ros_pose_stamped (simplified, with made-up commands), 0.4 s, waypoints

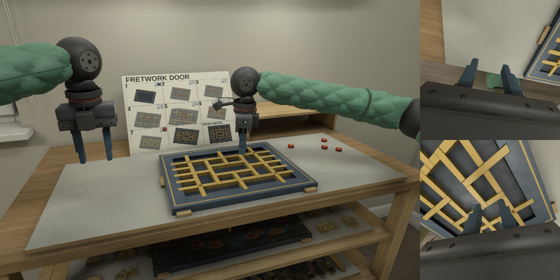R 756 -59 72, 0 0 -100, 92 -40 0, 32. L 645 351 157, 0 0 -100, -1 -100 0, 45. Base. Camera 65 252 416, 88 -26 -39, -29 -96 -1
right_pose: {position: {x: 0.7563, y: -0.0592, z: 0.0719}, orientation: {x: -0.837, y: -0.548, z: 0.000, w: 0.002}}
right_gripper: {position: 0.0323}
left_pose: {position: {x: 0.6452, y: 0.3513, z: 0.1566}, orientation: {x: -1.000, y: 0.005, z: 0.001, w: 0.002}}
left_gripper: {position: 0.0453}
base: {forward: 0.0000, left: 0.0000, turn_left: 0.000}

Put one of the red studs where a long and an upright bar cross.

right_pose: {position: {x: 0.8007, y: -0.2085, z: 0.0714}, orientation: {x: -0.929, y: -0.370, z: 0.002, w: 0.002}}
left_pose: {position: {x: 0.6449, y: 0.3513, z: 0.1559}, orientation: {x: -1.000, y: 0.005, z: 0.001, w: 0.002}}
